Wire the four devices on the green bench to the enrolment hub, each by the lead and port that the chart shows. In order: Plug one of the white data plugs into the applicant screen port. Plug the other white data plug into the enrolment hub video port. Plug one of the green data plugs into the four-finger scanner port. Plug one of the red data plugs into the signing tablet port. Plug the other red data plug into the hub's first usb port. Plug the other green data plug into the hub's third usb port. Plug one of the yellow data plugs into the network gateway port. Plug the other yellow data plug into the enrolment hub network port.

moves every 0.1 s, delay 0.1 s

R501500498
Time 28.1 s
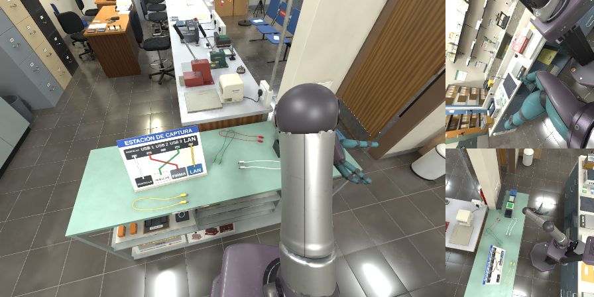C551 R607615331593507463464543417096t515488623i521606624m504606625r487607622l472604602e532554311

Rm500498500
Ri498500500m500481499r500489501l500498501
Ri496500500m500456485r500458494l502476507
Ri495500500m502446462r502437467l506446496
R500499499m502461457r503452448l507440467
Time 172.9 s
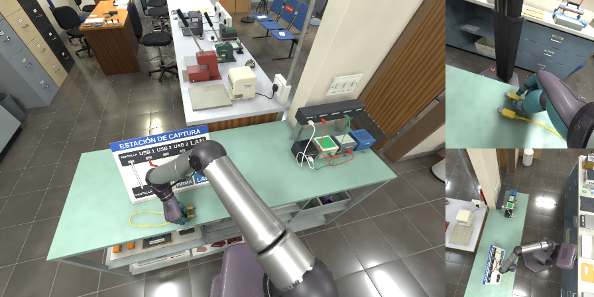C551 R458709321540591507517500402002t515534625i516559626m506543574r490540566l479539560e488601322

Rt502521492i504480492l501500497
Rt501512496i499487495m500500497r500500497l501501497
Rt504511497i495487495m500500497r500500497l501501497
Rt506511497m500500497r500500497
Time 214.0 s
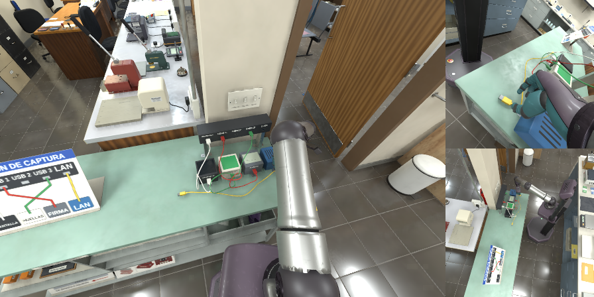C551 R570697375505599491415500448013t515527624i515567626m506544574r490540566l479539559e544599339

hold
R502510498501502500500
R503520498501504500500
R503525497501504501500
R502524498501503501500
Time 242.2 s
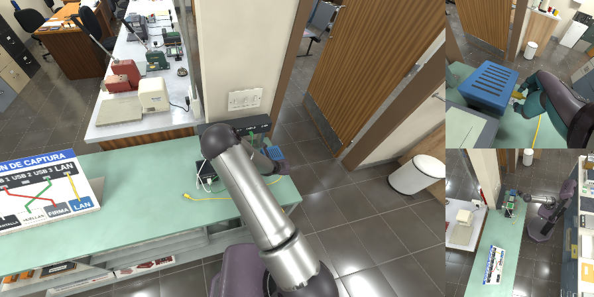C551 R566701383497592538597494523013t513528624i515568625m506544567r490542560l478541554e496587322

R504479485r500499505l500500503
R504474479t501500500m500500505l500500502
R505477477i500498500
R504485483
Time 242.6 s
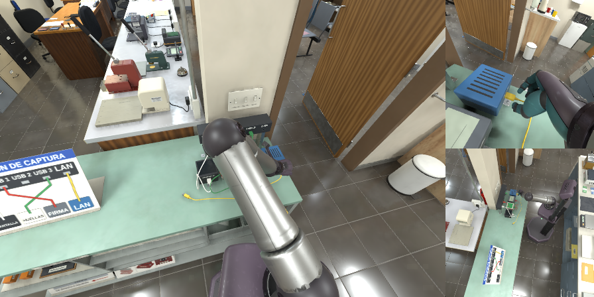C551 R567694378497592538597494523012t515528624i515568625m506543574r490540566l478540559e498580320

hold
hold
hold
R493497487500497500500t500498500i500501500
R483494475500493501500
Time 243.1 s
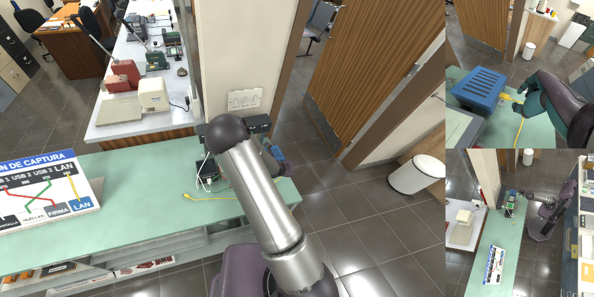C551 R567692375497592538597494523012t515528624i515566625m506543574r490540566l479540559e500575318

R468492461500488502500
R456491454500485503500
R445492452500483503500
R437492454500482503500e493475469
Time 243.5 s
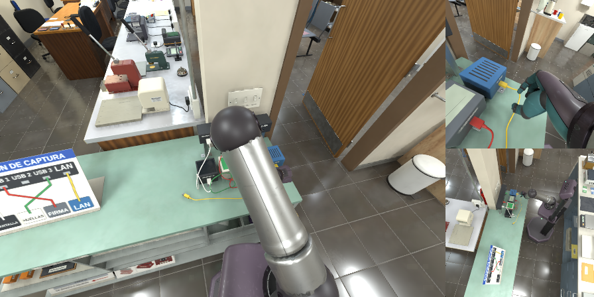C551 R558690364491592537594496534014t515526624i515567625m506543574r490540566l479540559e504566313

R432494459500482502500e483482466
R429496463500483502500
R426498467500484502500
R424500471500485502500
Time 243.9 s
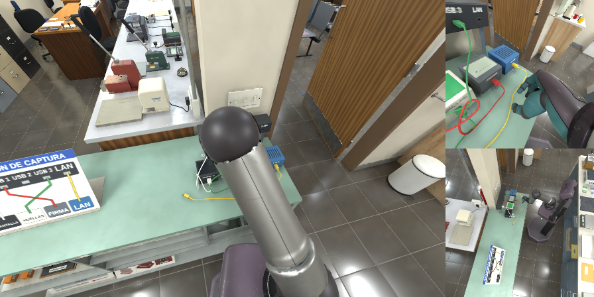C551 R535688350481592534585498552014t515526624i515567625m506543574r490540566l479540559e499559301

R423502476500485502500
R422504481500485502500
R421506485500484501500
R420508490500484501500
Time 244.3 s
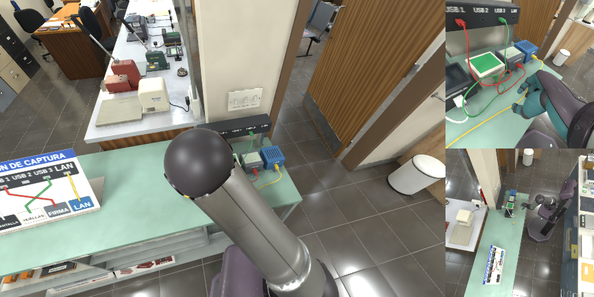C551 R509688341474592531575499567014t515526624i515567625m506543574r490540566l479540559e488558287

R420511496500484501500
R421513502500484501500
R426516507500485501500
R433517512500485501500
